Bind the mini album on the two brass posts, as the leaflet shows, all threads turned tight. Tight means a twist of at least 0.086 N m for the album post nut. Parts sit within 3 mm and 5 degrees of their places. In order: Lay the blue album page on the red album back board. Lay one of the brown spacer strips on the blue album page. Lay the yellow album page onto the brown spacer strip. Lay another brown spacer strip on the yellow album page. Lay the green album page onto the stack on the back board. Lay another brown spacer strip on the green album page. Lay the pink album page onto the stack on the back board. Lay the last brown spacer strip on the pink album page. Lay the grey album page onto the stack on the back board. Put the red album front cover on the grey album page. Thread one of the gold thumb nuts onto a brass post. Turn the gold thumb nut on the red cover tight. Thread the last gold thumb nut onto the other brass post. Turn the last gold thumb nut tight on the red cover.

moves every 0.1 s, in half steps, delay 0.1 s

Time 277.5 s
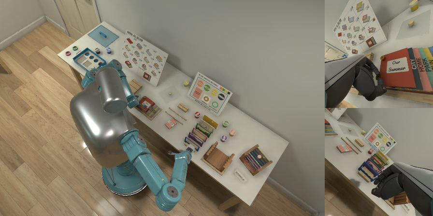C560 R549865377500600500562500579012t515533625i522560626m504560625e515779299 L465900489500600500492500400005t518468606i518440608m506455564e426831521

L500500500
hold
hold
hold
hold
hold
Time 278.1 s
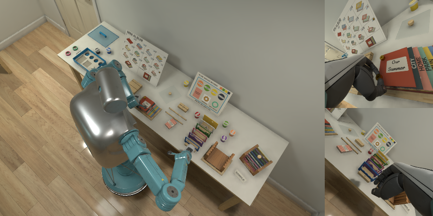C560 R549865377500600500562500579012t515533625i522560626m504560625e515779299 L465901489500600500492500400005t518468606i518440607m506455564e426831521

hold
L502500499t499496499i501506497e485514495
Lt500495498i502507496m500500499e462534485
Li501508496e448544477
Le445546472
Le446546466
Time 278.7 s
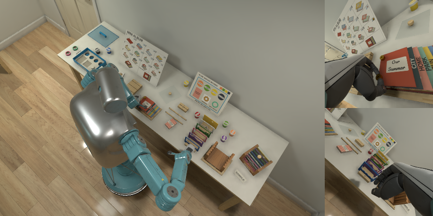C560 R549865377500600500562500579012t515533625i522560626m504560625e515779299 L466901489500600500492500400005t517468607i518440608m506455563e416839516

Le448544461
Le450542457
Le453540453
Le454538448
Le457536441
